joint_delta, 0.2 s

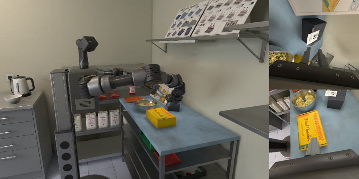R joints 106 24 -125 72 -28 46 -111, 652 -120 1029, -3 64 -77, 100 5 0, 0. L joints 82 44 -93 68 -25 22 -4, 749 272 985, 53 -66 -53, 50 -26 83, 25. Torso joints 744. Base. Camera 99 -1309 1479, 22 94 -25, 97 -24 -1

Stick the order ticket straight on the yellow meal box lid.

R501502500504500498500500 L494492496464505523484500 B500500500
